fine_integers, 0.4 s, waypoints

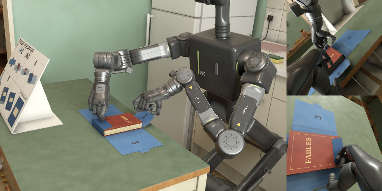R 582 -70 28, -12 -16 -98, 59 78 -20, 23, tips 17 20 106, 17 73 107, 6 43 74, -10 40 66, -22 39 60. L 430 -9 32, 22 -13 -97, -90 36 -25, 25, tips 17 -19 106, 16 -74 108, 6 -44 74, -10 -40 66, -22 -39 60. Base. Camera 1144 1033 589, -52 -78 -35, -84 54 5
58243,-7041,2818,-9770,-29041,2966,2307,1686,2014,10598,1650,7306,10735,626,4336,7432,-1002,4032,6645,-2159,3895,6011,43025,-937,3227,-16739,25036,-3565,2532,1681,-1872,10627,1631,-7420,10783,636,-4388,7429,-969,-4014,6614,-2153,-3910,5970,0,0,0

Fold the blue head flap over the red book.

58162,-7045,2611,-9840,-28995,2994,2281,1612,2049,10612,1553,7395,10821,628,4332,7459,-1043,4054,6609,-2164,3923,6020,44803,-1134,5427,-16486,24902,-5418,2197,1608,-2172,10557,1593,-7409,10790,634,-4319,7461,-973,-4021,6561,-2118,-3926,5906,-12,-35,-4
